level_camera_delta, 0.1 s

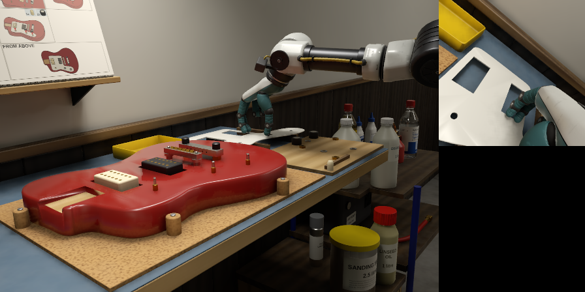R 87 214 1043, 0 100 0, -72 0 70, 52, tips 15 13 125, 24 80 126, 7 80 125, -10 40 66, -21 39 60. Base. Camera 258, -1 24 97, 100 4 0

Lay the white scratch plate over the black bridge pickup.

R500506499500500500501t500500500i500500500m500500500r500500500l501500499 B500500500
